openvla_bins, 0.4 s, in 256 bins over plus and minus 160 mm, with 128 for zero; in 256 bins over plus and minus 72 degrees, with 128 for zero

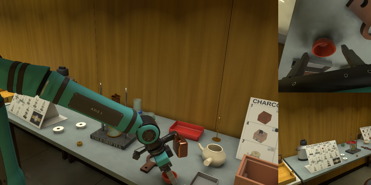R 121 318 851, 42 83 36, -18 -31 93, 84. Base. Camera 610, 1 -95 -32

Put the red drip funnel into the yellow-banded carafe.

129 131 129 128 128 128 195 128 128 128
